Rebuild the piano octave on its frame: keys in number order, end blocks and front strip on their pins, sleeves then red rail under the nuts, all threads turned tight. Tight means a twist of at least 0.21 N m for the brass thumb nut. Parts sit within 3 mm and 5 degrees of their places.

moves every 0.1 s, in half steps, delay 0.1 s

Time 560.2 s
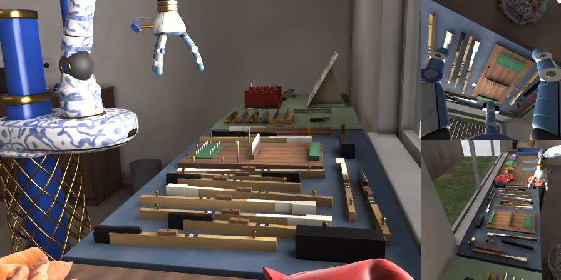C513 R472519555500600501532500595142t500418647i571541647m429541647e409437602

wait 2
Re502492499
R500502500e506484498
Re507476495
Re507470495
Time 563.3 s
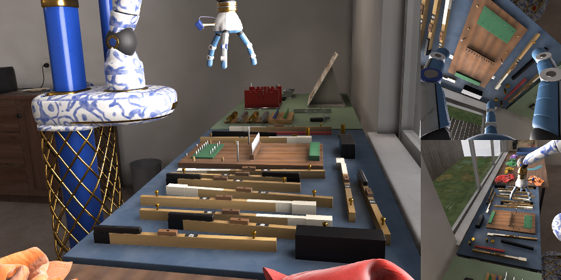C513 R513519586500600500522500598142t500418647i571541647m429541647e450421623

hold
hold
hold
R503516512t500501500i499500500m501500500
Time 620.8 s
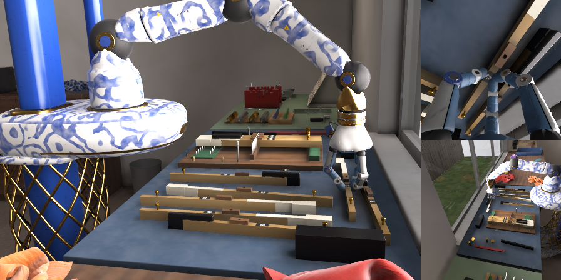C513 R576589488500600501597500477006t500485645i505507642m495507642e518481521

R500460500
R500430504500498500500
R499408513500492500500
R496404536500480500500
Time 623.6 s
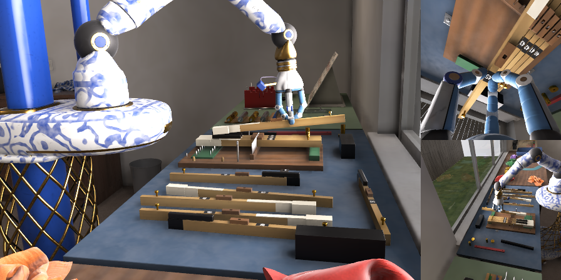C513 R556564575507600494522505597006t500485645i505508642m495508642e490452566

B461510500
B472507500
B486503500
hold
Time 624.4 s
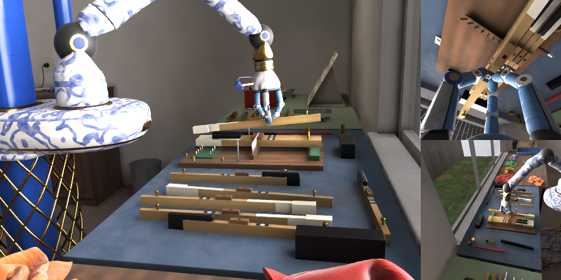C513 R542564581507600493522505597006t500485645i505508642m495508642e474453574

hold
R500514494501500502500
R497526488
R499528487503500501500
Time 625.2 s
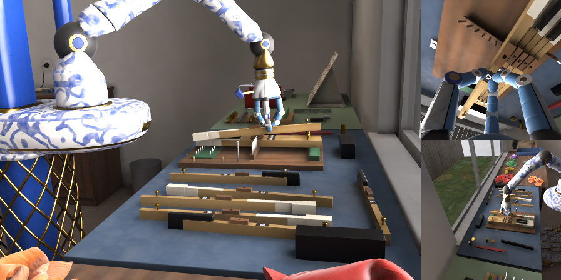C513 R542570579506600495522504597006t500485645i505508642m495508642e476455573

R499514498
R499516498501502502500
R500516500
R500516500501500502500
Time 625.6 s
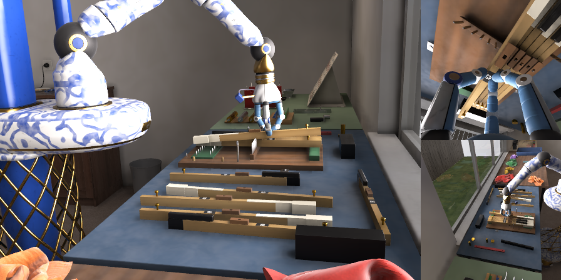C513 R542574579505600495524504597006t500485645i505508642m495508642e478458573

R500516500502500504500
R500516500
R500516500500500504500
hold
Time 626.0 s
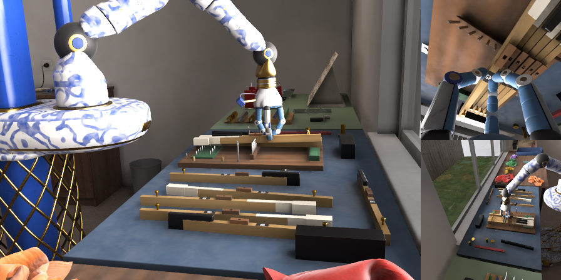C513 R542577579503600495524504597006t500485645i505508642m495508642e479461572

hold
hold
R500482500
R500466500
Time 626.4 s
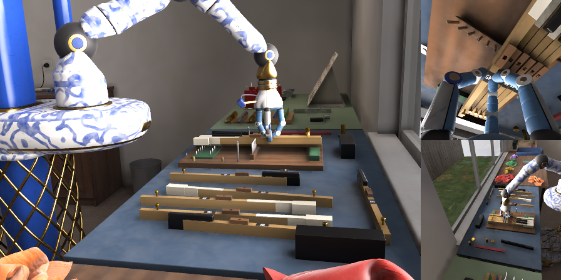C513 R542578579502600495524504597006t500485645i505508642m495508642e480462572

R499454498i479483481
R499454498501500497500
R498466501499498492500
R496480502499496487500
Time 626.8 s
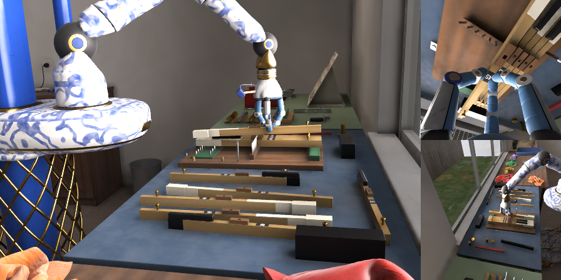C513 R542569579504600495523504597006t500485645i505508642m495508642e478457571

R496492502498498490500
hold
hold
hold
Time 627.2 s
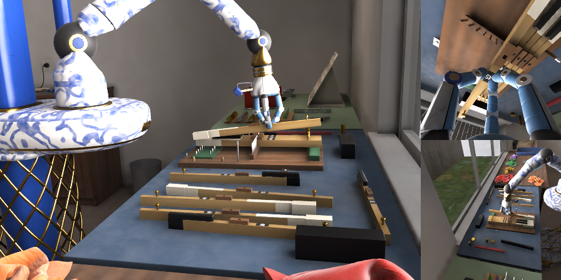C513 R542568579509599494522503597006t500485645i505508642m495508642e475453572

R502504499502500506500
R504510498503500512500
R504516498503500512500
R500518500
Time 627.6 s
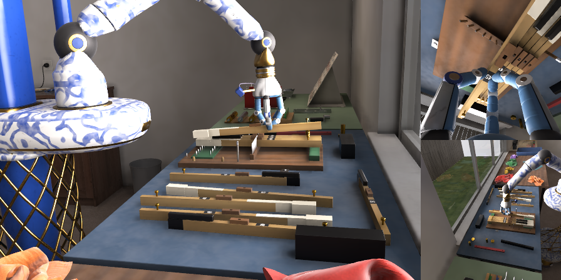C513 R542569579504600496522503597006t500485645i505508642m495508642e476455571

R498512501501502502500
R500502500
hold
hold
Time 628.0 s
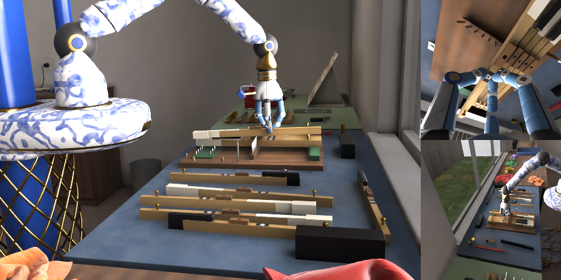C513 R542571579502600496523503597006t500485645i505508642m495508642e478457571

R500502500
R500506500
R500508500
R500510500
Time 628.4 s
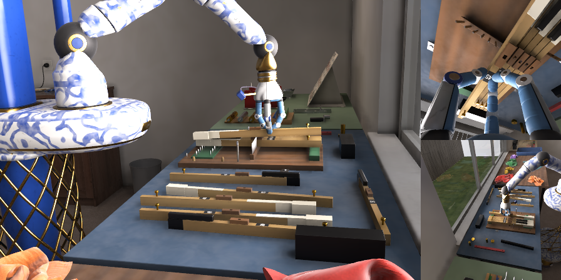C513 R542572579502600496523503597006t500485645i505508642m495508642e478458571

R500512500501500497500
R497512499500500496500
R497512499
R498514501
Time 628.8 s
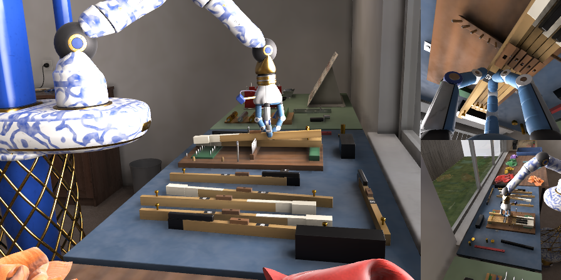C513 R542575579504600496523503597006t500485645i505508642m495508642e479459571

R500516500
R502514499501500502500
R502508499
hold
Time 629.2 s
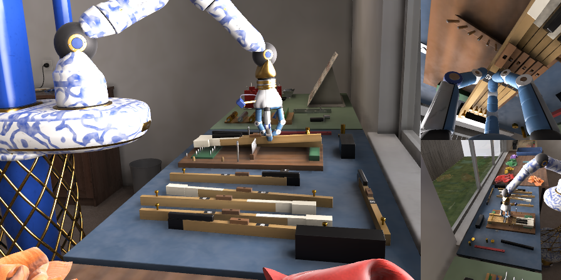C513 R542578579503600497523503597006t500485645i505508642m495508642e480461571

hold
hold
Rt500513494i489491492m511491492
R500496500t500501500i499500500m501500500
R498494501t500499500i501500500m499500500
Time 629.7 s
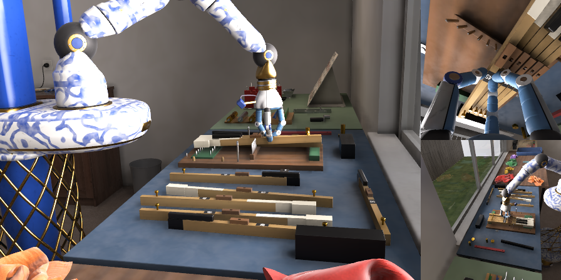C513 R542578579503600497523502597006t500485645i505508642m495508642e480461571

Rt500499500i501501500m499501500
R500498500t500499499i501501499m499501499
Rt500498499i502501499m498501499
R499498498t500493500i508503502m491503502
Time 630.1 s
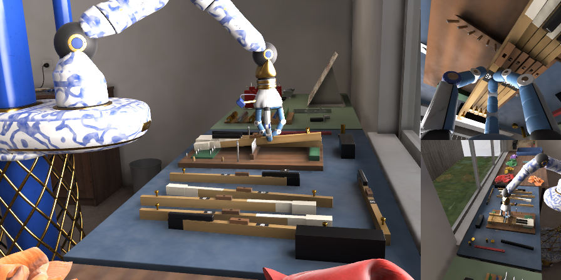C513 R542577579504600497523502597011t500482646i507509643m493509643e480461571

Rt500494501i511503503m489503503
Ri511503504m489503504
Rt500498500m493502502
R500496500t500499500i505501501m496501501
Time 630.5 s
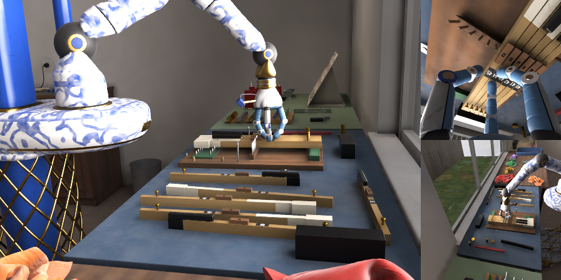C513 R542577579504600497523502597027t500476646i516512645m483512645e480460571

R500480500i505501501
R497462497i505501501m498500500
R488456481i502500501e481466495
R474462459501502502500
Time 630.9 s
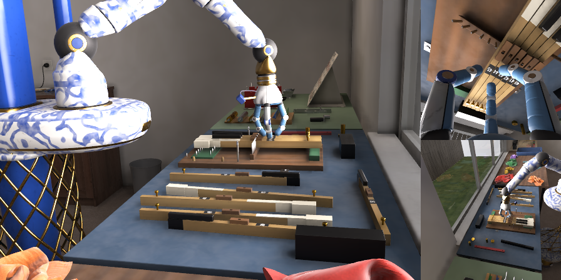C513 R542573579504600497523502597033t500475646i521513646m479513646e478458570

R457478433
R443492411502500504500
R436500399502500504500
R433500396
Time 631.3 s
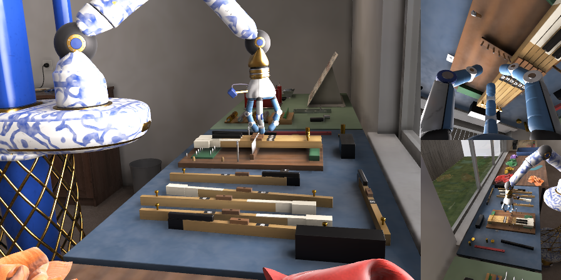C513 R534568566503600498524502597034t500475646i522512647m478513646e474448564

R433500396502502504500
R434500398
R433500396502500504500
R434500398e479478439
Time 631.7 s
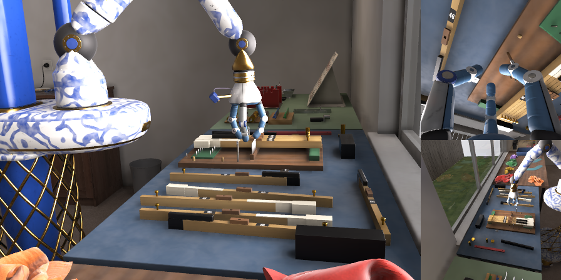C513 R521568544502600499524501597034t500475646i522512647m478513646e470441550

R440504408501502502500e484486446
R451512425501502502500e492496454
R469530452e507512465
R484546476e523528477
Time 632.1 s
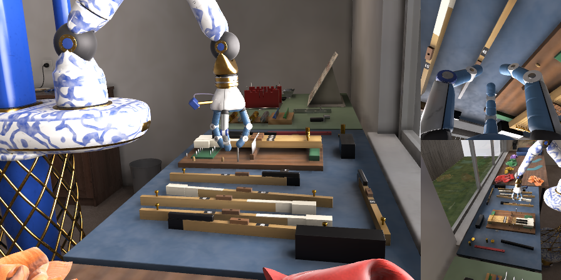C513 R508569525501600500525500597034t500475646i522512647m478513646e466438538

R497550493e530532488
R499544498e527530493
R500528500500500500500
hold
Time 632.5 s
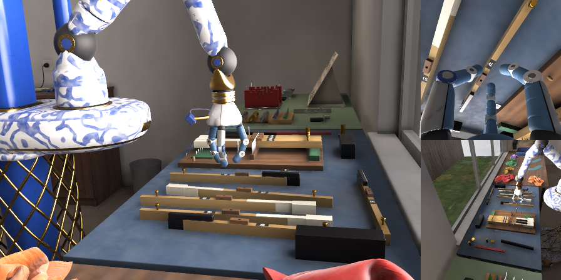C513 R506579522500600500525500597034t500475646i522512647m478513646e472444534

hold
hold
hold
R497512503
R493526505501500502500
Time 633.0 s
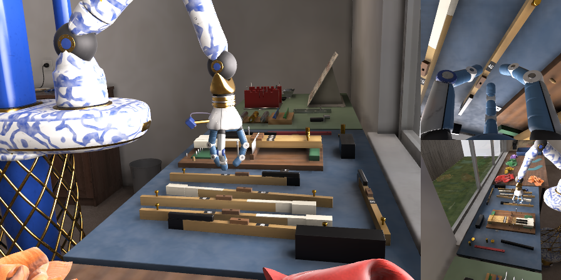C513 R506580522500600500525500597034t500475646i522512647m478513646e472445534

R495530504
R498528501t500502500i497499499m501499500
R498524501t500508500i492496499m506496500
R500520500t500512500i489494499m509494500
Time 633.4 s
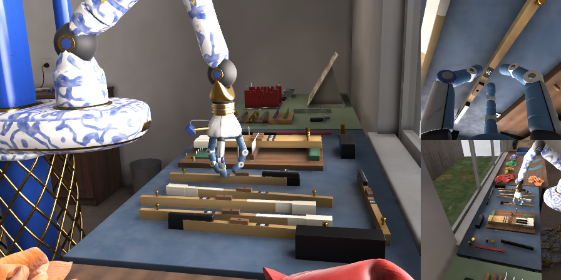C513 R505586522499600500525500597033t500475646i522512647m478513646e475449533

Ri491495500m510495500
Rt500502499i497498499m503498499
R500500500t500511493i487491491m513492491
Rt500520487i477484481m523485482
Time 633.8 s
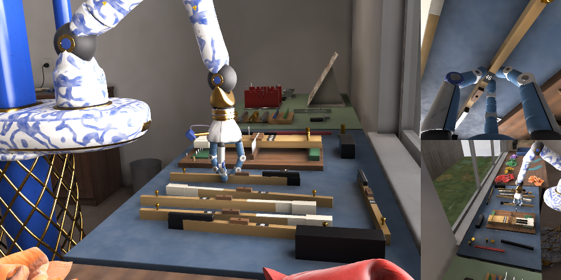C513 R506589523499600500525500597017t500484647i513509647m486509647e477450532

Rt500524484i475483478m525484479
Rt500525485i478483481m522484482
hold
hold
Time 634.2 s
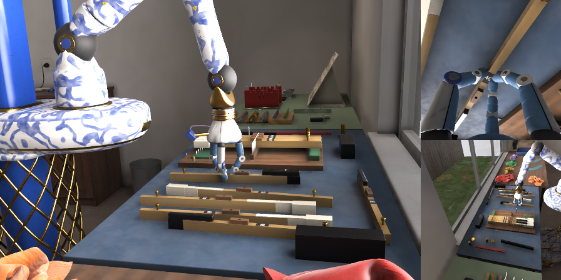C513 R506589523499600500525500597006t500485645i505508642m494508641e477451532

R500482500
R500462500
R501434502500502500500
R504412505500508500500
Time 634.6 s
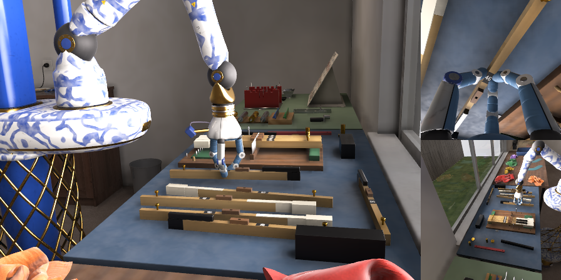C513 R506585523499600500525500597006t500485645i505508642m495508642e475448533

R510406513502526499500
R517418525502544499500
R525448535502560499500
R530476542501572497500e500496558
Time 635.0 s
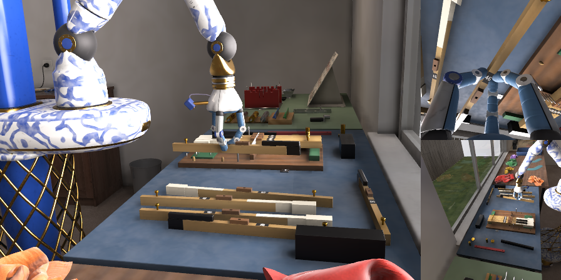C513 R507567525500600501541499591006t500485645i505508642m495508642e465436539

R531492543501578497500
R531498543502576499500
R530500542502576499500
R530500542504578498500
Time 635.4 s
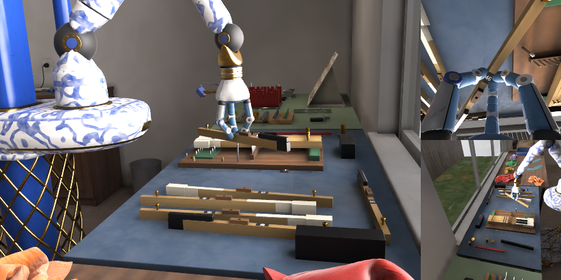C513 R514564534502600501582498557006t500485645i505508642m495508642e466437550

R531500543503578497500
R531498543503578497500
R530500542504576498500
R530498542504576498500
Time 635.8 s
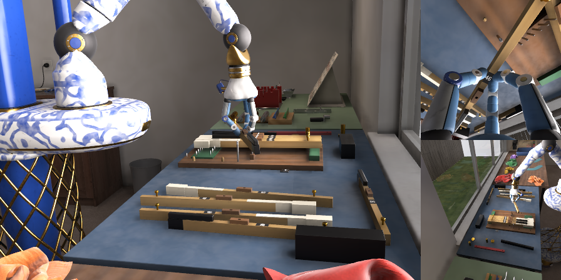C513 R520564543504600502600496504006t500485645i505508642m495508642e468440560

R529500544504578498500
R529498544506578498500
R531498543506578498500e502526551
R530500542506576498500
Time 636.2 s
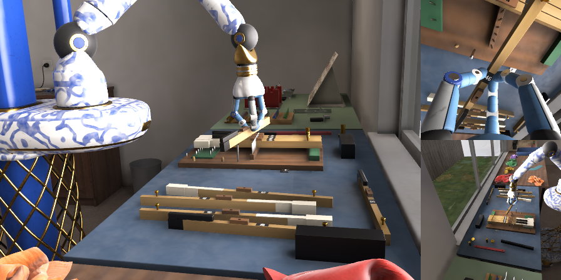C513 R526564553505600502586497450006t500485645i505508642m495508642e469444570

R531500543506576498500
R530498542506578498500
R531498543508578499500
R531500543508576499500
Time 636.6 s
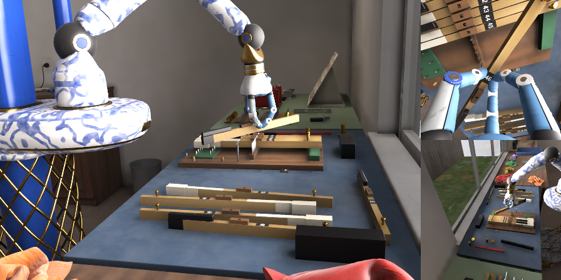C513 R533564562507600503546499411006t500485645i505508642m495508642e469450580

R530502542507574497500
R527504539506570498500
R519512531506554500500e502534532
R514516518504536498500e505528522
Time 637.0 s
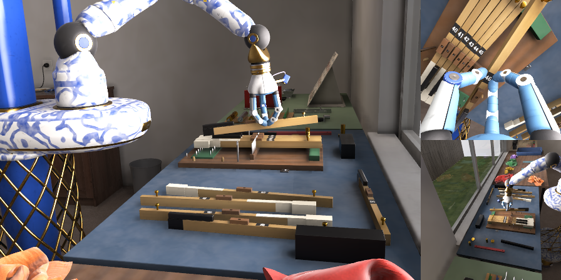C513 R539565571509600503494504400006t500485645i505508642m495508642e469457588

R506512508502518499500
hold
R500500500
hold
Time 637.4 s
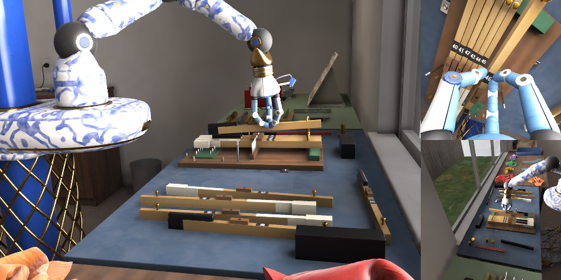C513 R541567573509600504477506403006t500485645i505508642m495508642e470460590

R500500500
R498508501
R499516503497500499500
R499518503
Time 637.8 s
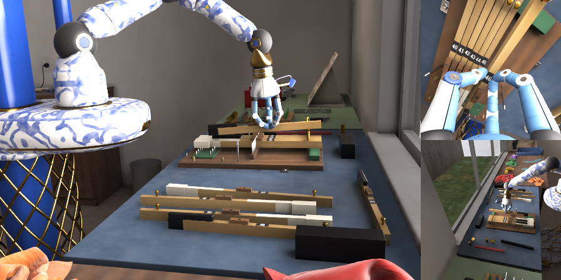C513 R541568574509600503477505403006t500485645i505508642m495508642e470461590

R500516500
R499514498
R500514500
R500514500500502500500
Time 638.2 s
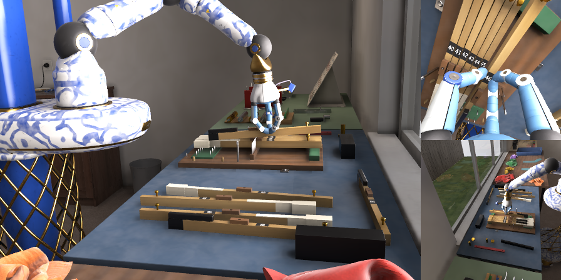C513 R541572574510600502477504403006t500485645i505508642m495508642e471463591

R500514500501502502500
R502516499501502502500
R502516499501502502500
R500516500
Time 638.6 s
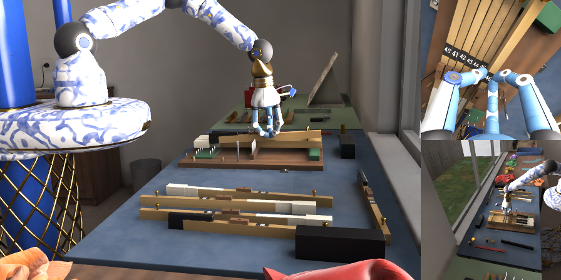C513 R541576574508600503476505403006t500485645i505508642m495508642e472465591

R499514498501500502500
R499508498501500502500
hold
hold
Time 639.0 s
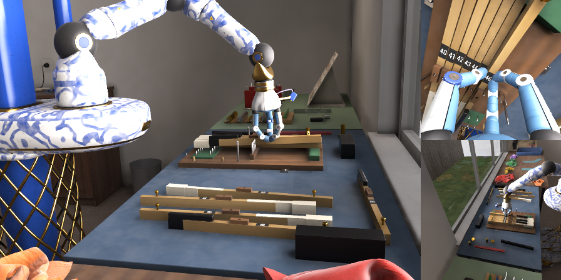C513 R541578574507600503476505403006t500485645i505508642m495508642e473467591

R500498500t500513494i489491492m511491492
R500496500t500501500i499500500m501500500
R500494500t500499500i501500500m499500500
Rt500499499i501501500m499501500
Rt500499499i501501499m498501499
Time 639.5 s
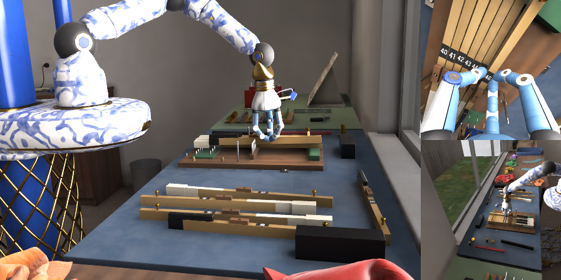C513 R541577574507600503476505403009t500483646i507509643m494509643e473467590

R500498500t500498499i502501499
Rt500493500i508503502m492503502
Rt500494501i511503503m489503503
Ri511503503m489503504
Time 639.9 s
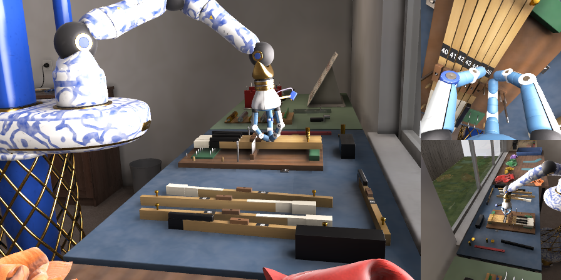C513 R541577574507600503476505403015t500480645i509510643m491510642e473467591

Rt500498501i508501502m492501503
R499496498
R496482491m497500501
R491468478i501501501
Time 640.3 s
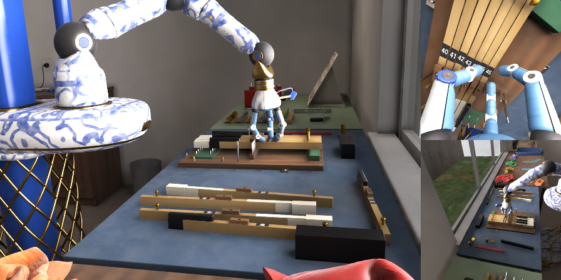C513 R541577574507600503476505403031t500475646i520512646m480512646e473467590

R478470446499500503500
R465480415
R456490395e506470458
R452496386499500503500
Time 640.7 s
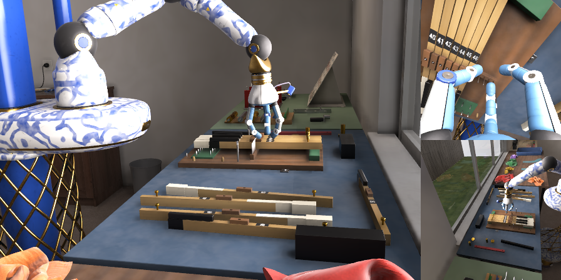C513 R537571563507600503476504403033t500475647i521513647m479512647e472460586

R452500384
R452500384500498504500
R452500386
R452500386497500503500e515492442
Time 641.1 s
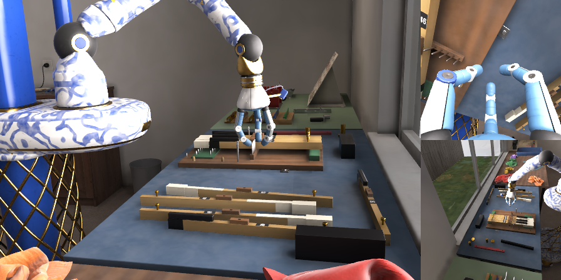C513 R527571539505600503476504403033t500475647i521513647m479512647e475454574

R452500386e515496442
R452498386497500503500e514498436
R452498384e514500429
R452500386499500503500
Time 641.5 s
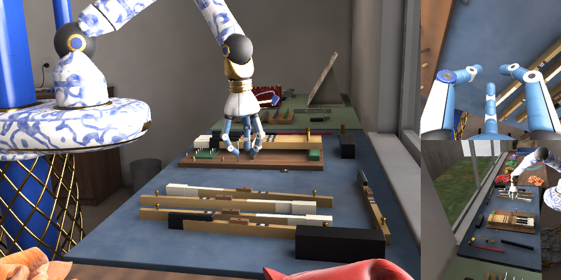C513 R517571515504600502476502403033t500475647i521513647m479512647e478453560

R452500386499500503500
R452500386499500503500
R452500386499500503500
R452500386497500503500e507522428
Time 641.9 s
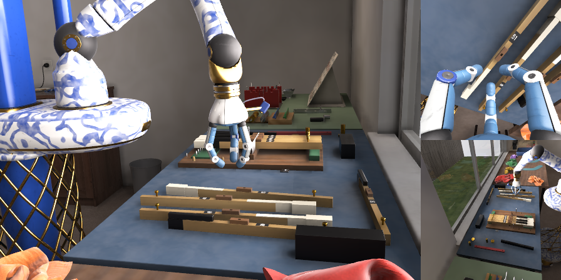C513 R508571490502600501476502403033t500475647i521513647m479512647e480454544

R453500387
R455504393499500503500
R464518413
R475532439498500501500
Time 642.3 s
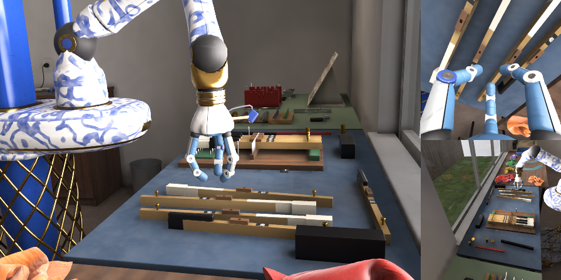C513 R498571467500600501477501403033t500475647i521513647m479512647e481458527

R486540467
R494540485
R498526494
R500510500
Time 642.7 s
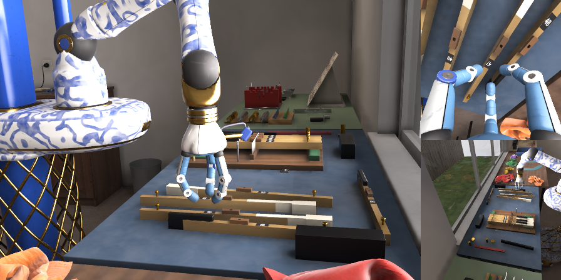C513 R495579458500600501477501403033t500475647i521513647m479512647e481465519

hold
hold
R501512502
R503526503502500499500
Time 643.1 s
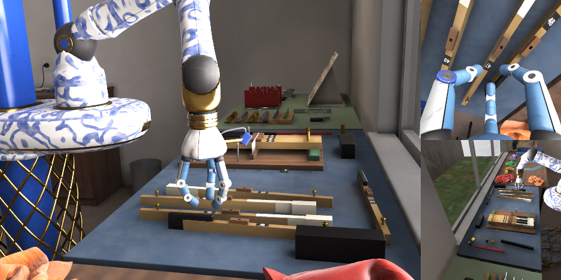C513 R495581458500600500476500403033t500475647i521513647m479512647e482465518

R503532503
R503528501t500503500i498498500m502499500e508522499
R501524502t500508500i493495500m507496500
R501520502t500512500i490494500m510494500
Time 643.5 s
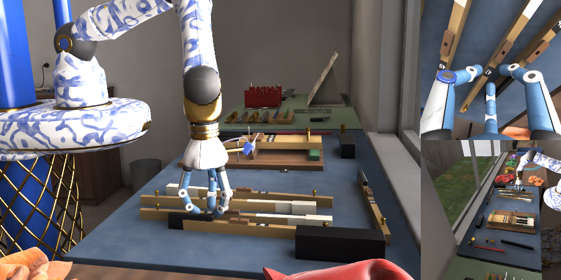C513 R495586458500600501476501403033t500476647i521513647m479512647e483469517

R500510500t500503499i496498498m504498498
R500504500t500511495i486492492m515492492
Rt500520488i477485483m524486483
Rt500526484i472482478m528482478
